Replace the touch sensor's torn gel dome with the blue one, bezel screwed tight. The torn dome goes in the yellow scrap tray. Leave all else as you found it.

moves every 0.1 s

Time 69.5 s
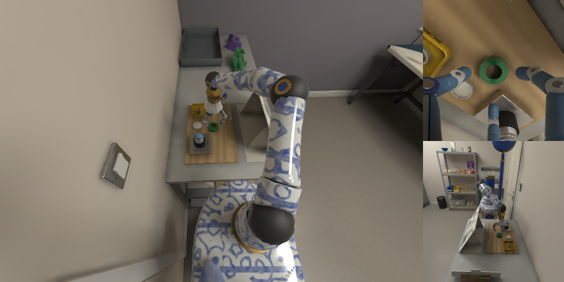C557 R502667393500600500530500405073t500455647i538522646m461522646e552573338 E500557

hold
R500512499
R500523499
R501526500
R500524500
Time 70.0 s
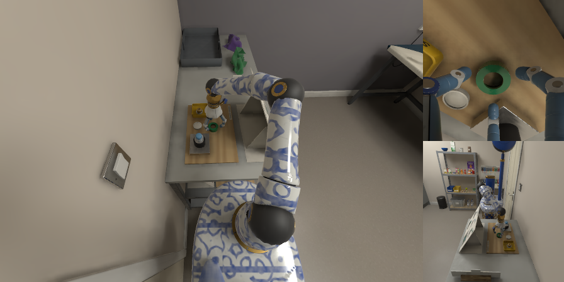C557 R502676393500600500530500405073t500455647i538522646m461522646e552577340 E500557

R500519500
R500515500
R500508500
hold
hold
Rt500503500i498499500m502499500
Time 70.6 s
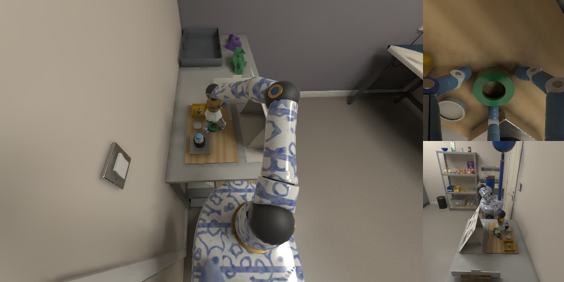C557 R502682393500600500530500405073t500455647i538522646m461522646e551580342 E500557

Rt500509500i493496500m507496500
Rt500512500i490494500m510494500
Rt500510500i490494500m510494500
Rt500507498i491495498m509495498
Rt500516494i480488492m520489492
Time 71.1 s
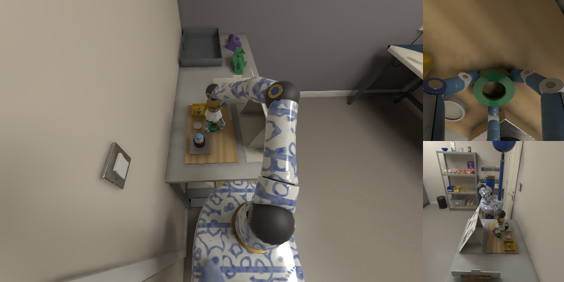C557 R502682393500600500530500405054t500466647i531518647m469517647e551580342 E500557

Rt500526489i469482484m531482484
Ri469482484
Rt500524490
Rt500523491i470483485m530483485
hold
R500498500t500522491i471483486m529484486
R500490500
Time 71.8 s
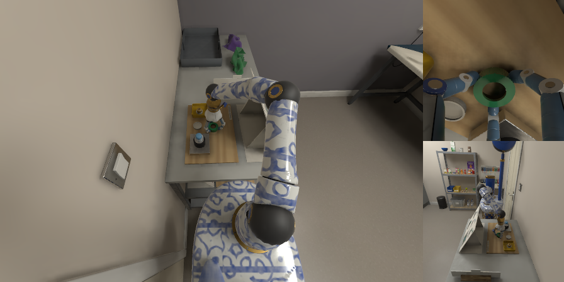C557 R502682393500600500530500405051t500468646i529517646m470517646e551580341 E500557

R500480499e504491496
R500470499500499500500e505487493
R500463500500497500500
R500458500500491500500
R499456499500485500500
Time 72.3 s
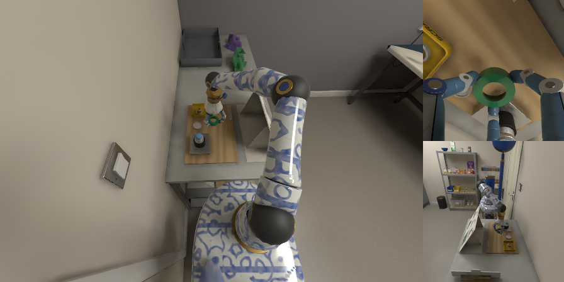C557 R502664393500600501537501407051t500468646i530517646m470517646e554572337 E500557

R495460491499483500500
R489466482499483500500
R482480472500483500500
R478493465500483500500
R477498463499483499500
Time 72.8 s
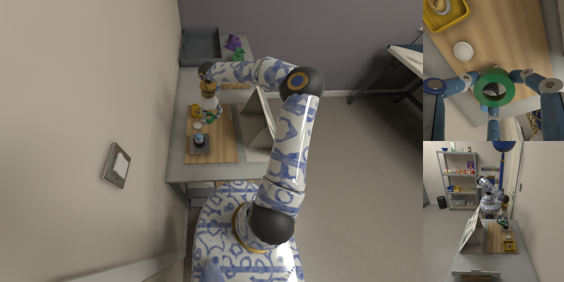C557 R495650381500600501565501424051t500468646i530517646m470517646e554562331 E500557

R478500464499484500500e497494497
R480501468499486500500e498497498
R483503473499488500500
R488508480499489500500
R493512488499491500500
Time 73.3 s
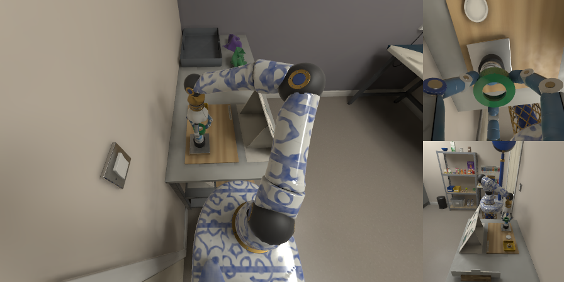C557 R485651366500600501581500442051t500468646i530517646m470517646e552560330 E500557

R496508495
R499502498500499501500
hold
hold
R499508501
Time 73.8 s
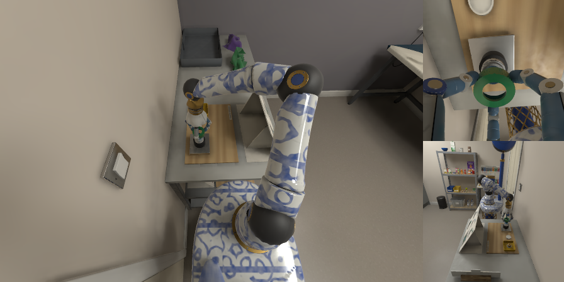C557 R484654363500600500585500447051t500468646i530517646m470517646e552560330 E500557

R499515501
R500515501
R501512500
R500508500
R500505500
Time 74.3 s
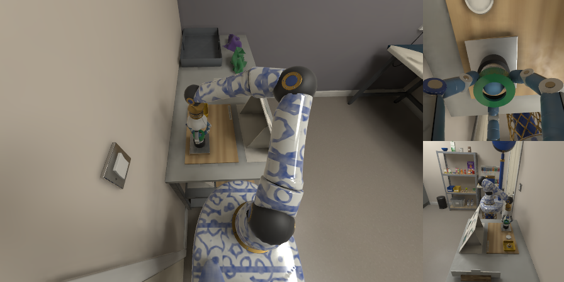C557 R484660364500600500585500447051t500468646i530517646m470517646e550564333 E500557

R500503500
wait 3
R500499500
hold
R500502500
R500505500
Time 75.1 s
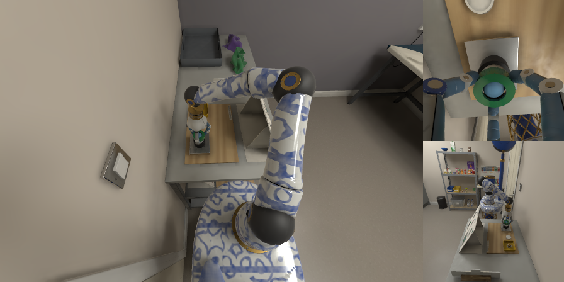C557 R484662364500600500585500447051t500468646i530517646m470517646e550564333 E500557

R500505500t500521492m530485486
R500505500
hold
Ri470484486
hold
hold
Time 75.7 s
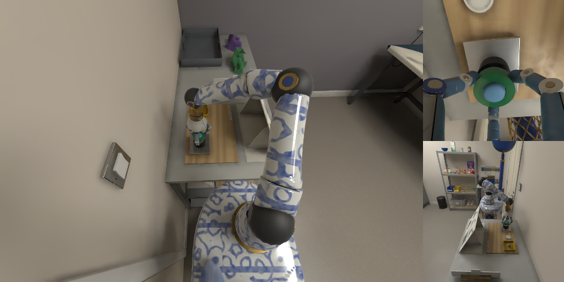C557 R483664364500600500585500447051t500468646i530517646m471517646e550565334 E500557

R500500500500522500500
R500500500500545500500
R500500500500552500500
R500500500500553500500
R500500500500553500500e489489493
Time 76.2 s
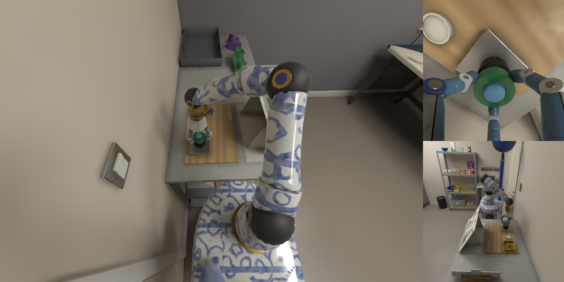C557 R484664364500600500516500401051t500468646i530517646m471517646e544559330 E500557

R500500500500552500500
R500500500500552500500i469486485m528484486
R500500499500552500500
R500500499500552500500
R499500500500553500500
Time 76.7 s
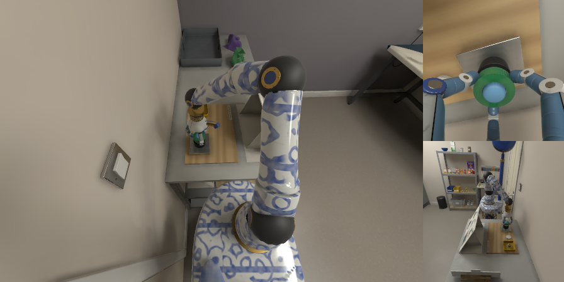C557 R484664364500600500425500434051t500468646i530517646m471517646e537553325 E500557

R499500500500553500500
R499500500500552500500
R499500500500552500500
R499500500500552500500
R499500501500552500500
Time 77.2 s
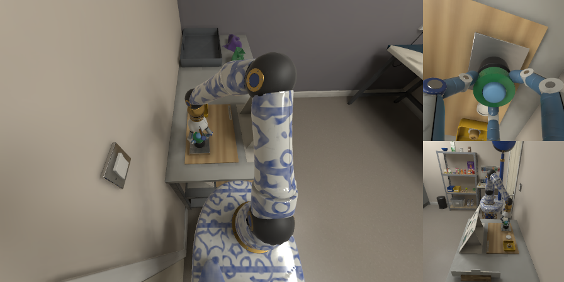C557 R484664364500600500402500519051t500468646i530517646m471517646e529549320 E500557

R499500501500553500500
R499500501500553500500
R499500501500552500500e490498495
R499500501500552500500
R500500501500553501500
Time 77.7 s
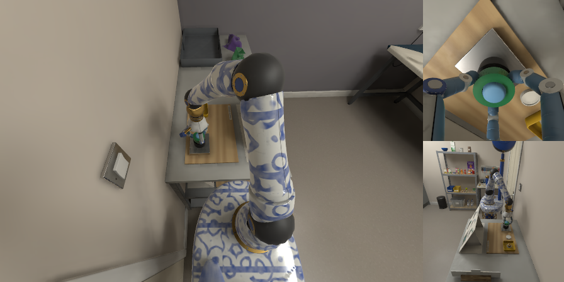C557 R484664364500600500464500593051t500468646i529517646m471516646e522547317 E500557

R500500501500553501500
R500500501500552500500
R500500501500552500500
R500500501500552500500
R501500501500552500500
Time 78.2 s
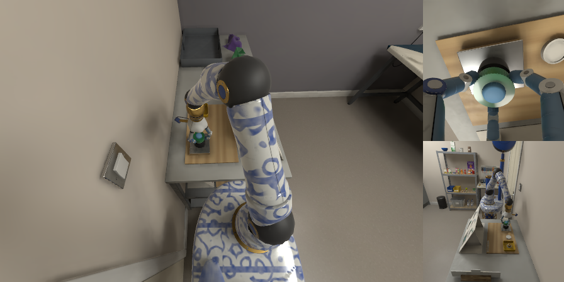C557 R484665364500600500568500573051t500468646i529517646m470516646e515546312 E500557

R501500501500553500500
R501500501500553500500
R501500501500552500500
R501500500500552500500
R501500500500552500500i471485486m530486486
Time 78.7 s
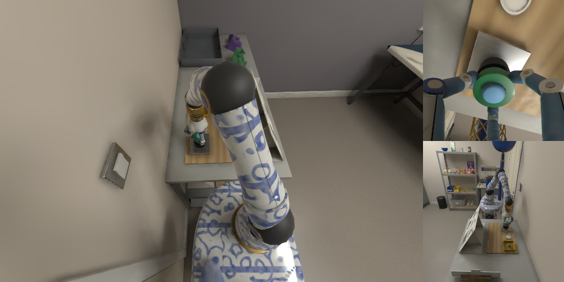C557 R484665364500600500598500481051t500468646i529517646m470516646e507547308 E500557

R501500500500552500500
R501500500500553500500
R501500500500553500500
R501500499500548500500
R501500499500529500500e486504494
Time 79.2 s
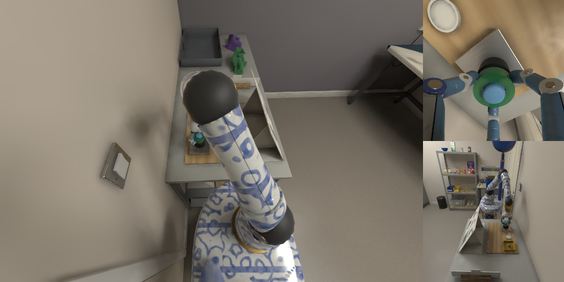C557 R484665364500600500542500409051t500468646i529517646m471517646e500548304 E500557

R501500500500510500500
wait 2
Rt500511497i484492495m516492495
Rt500499500i500500501m501500500
Ri501500500m499500500
Rt500499500i501501500m499501500
Rt500499500i501501500m499501500
Rt500498500i502501500m499501500
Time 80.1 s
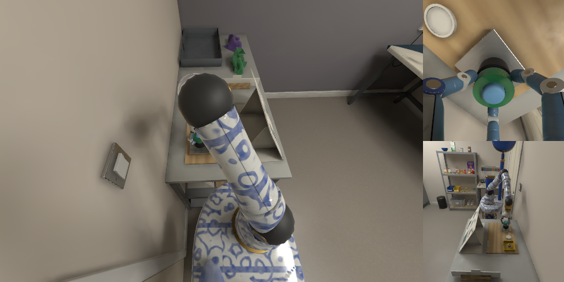C557 R484665364500600500539500408057t500465646i531518646m467518646e497549303 E500557

Rt500494500i504502500m497503500
Rm497503500
Rm498502500
hold
R500500499500488500500e498501499
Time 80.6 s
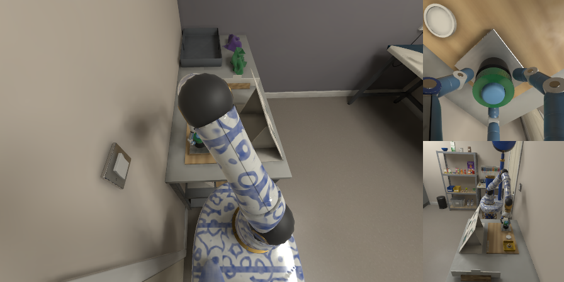C557 R484665364500600500541500409065t500459646i535520646m465520646e497549303 E500557

R500500499500466500500
R500500500500452500500
R500499501500448500500
R500499501501447500500
R500500500501447500500
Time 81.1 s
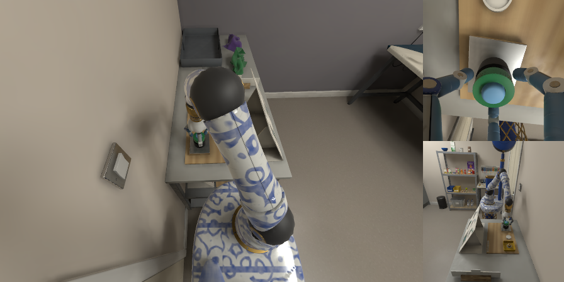C557 R484665364500600500598500479065t500459646i535520646m465520646e502547306 E500557

R501500500500448500500
R500499500500448500500
R500499500500447500500
R500500500500447500500
R500500500500448500500
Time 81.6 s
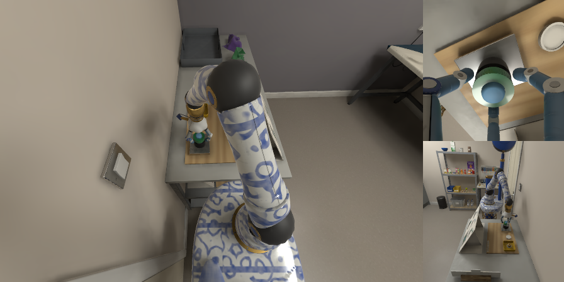C557 R484665364500600500569500572065t500459646i535520646m465520646e510546310 E500557

R500500500500448500500
R500500500500447500500
R500500500500447500500
R500500500500448500500
R501500500500448500500
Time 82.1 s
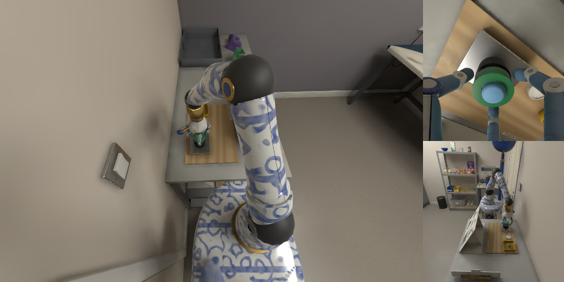C557 R484665364500600500475500597065t500459646i535520646m465520646e517547314 E500557

R501500500500447500500
R500499500500447500500
R500499500500448500500
R500500500500448500500
R500500500500447500500
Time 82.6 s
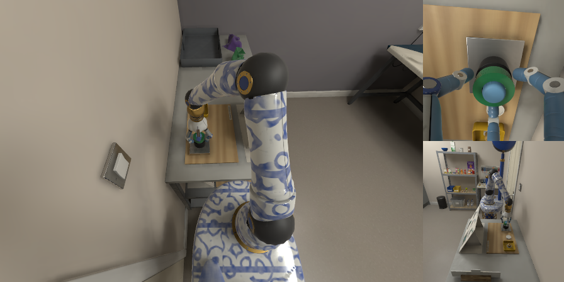C557 R484665364500600500404500529065t500459646i535520646m465520646e524548318 E500557

R500500500500447500500
R500500500500448500500
R500500499500448500500
R500500500500447500500
R500500500500447500500
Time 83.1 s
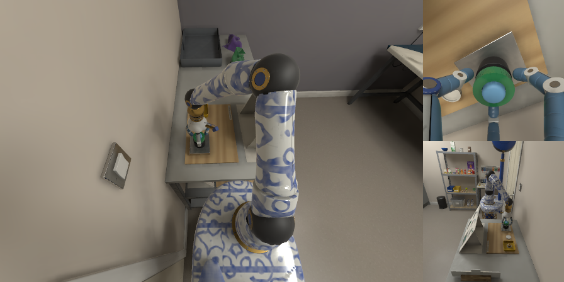C557 R484665364500600500419500442065t500459646i535520646m465520646e532551323 E500557

R500500500500448500500
R500499500500448500500
R501500500500447500500
R501500500500447500500
R500500500500448500500
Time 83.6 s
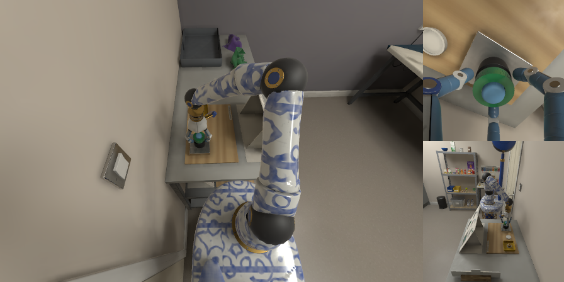C557 R484665364500600500507500400065t500459646i535520646m465520646e540556328 E500557

R500500500500448501500e519515511
R500500500500447501500
R500500500501447500500
R500500499501460500500
R500500499500481500500
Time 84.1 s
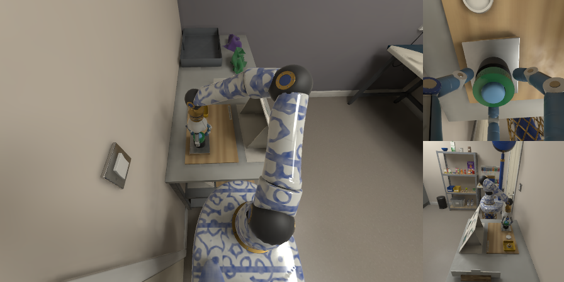C557 R484665364500600500586500450065t500459646i535520646m465520646e548562332 E500557

hold
R500500500
Rt500505500i496498500m504497500
Rt500510500m508495500
Rt500504500i496498500m504498500
Rt500501500i496498500m504498500
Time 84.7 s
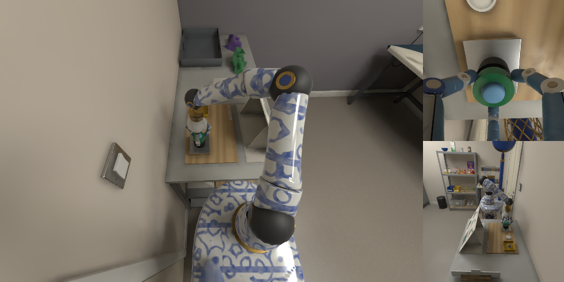C557 R484665364500600500587500451056t500465647i532518646m469518646e548563333 E500557

Rt500499500i496498500m499500500
Rt500501500i499500500m501499500
Rt500512497i487493496m514492495
Rt500523492i475485489m528484488
Rt500529488i467481482m535480481
hold
R500500500500512500500t500526489i469482483m532482483
R500500500500534500500t500525490i470482484m530482484e495494496
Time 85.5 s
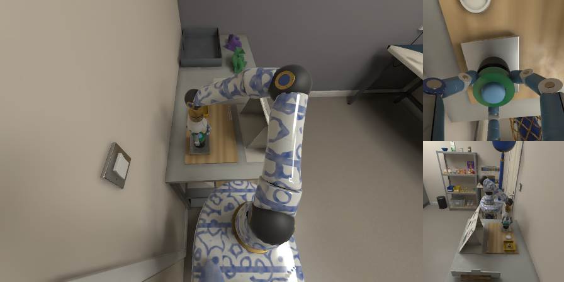C557 R484665364500600500583500444051t500467646i529517646m472517646e547562332 E500557

R500499500500549500500i471483485
R501499500500553500500t500524491m529482485
R500500500500553500500
R500500500500553500500m529483485
R500499500500554500500
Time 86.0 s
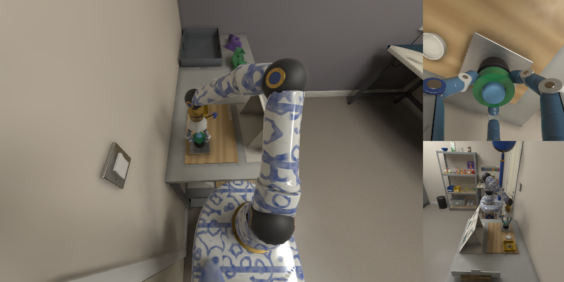C557 R484665364500600500499500400051t500467646i529517646m471517646e540556328 E500557

R500499500500554500500
R500499500500553500500
R500499500500553500500
R500500500500553500500
R500499500500553500500
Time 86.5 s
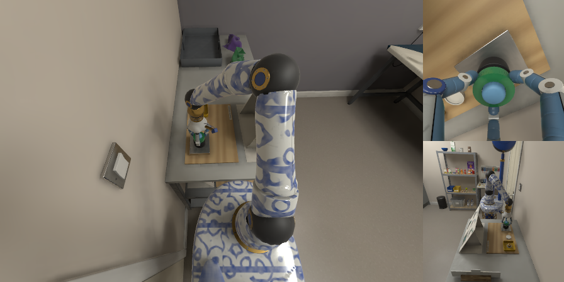C557 R484665364500600500409500459051t500467646i529517646m472517646e532551323 E500557

R500499500500553500500
R500499500500553500500
R500499500500553500500
R500499500500553500500
R500499500500553500500
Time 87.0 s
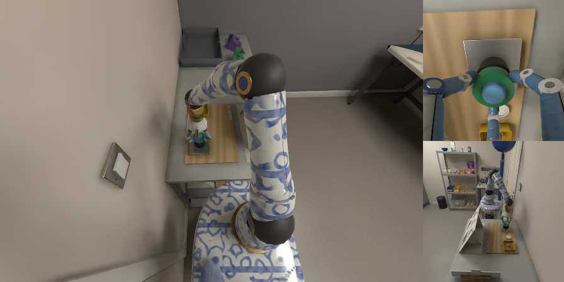C557 R484665364500600500412500548051t500467646i529517646m472517646e524548318 E500557

R500500500500553500500
R500499500500553500500
R500499500500553500500
R500499500500553500500
R500499500500553500500
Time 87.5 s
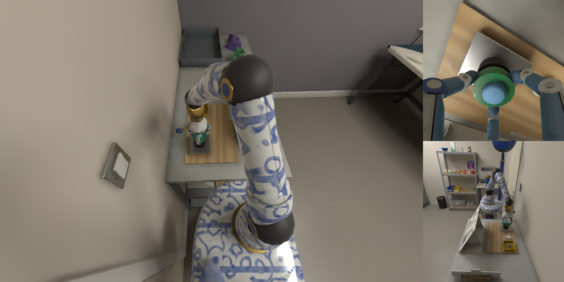C557 R484665364500600500506500600051t500467646i529517646m471517646e516547314 E500557

R500499500500553500500
R500499500500553500500
R500500500500553500500
R500500500500553500500
R500499500500553500500e490500494
